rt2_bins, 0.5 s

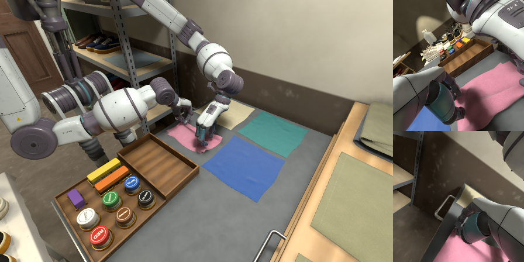R 348 212 29, 0 -1 -100, 20 98 -1, 0, tips 23 66 148, 30 81 153, 6 65 152. L 523 146 46, 2 -1 -100, 20 98 0, 28, tips 21 -34 153, 30 -82 154, 6 -82 154. Base. Camera 804 -412 606, -39 66 -64, 87 50 -2

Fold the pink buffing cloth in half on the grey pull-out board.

0 128 128 128 128 128 128 255 128 128 128 128 128 128 128 128 128 126 125 117 128 128 128 195 128 128 128 128 128 128 128 128 128 128 128 128
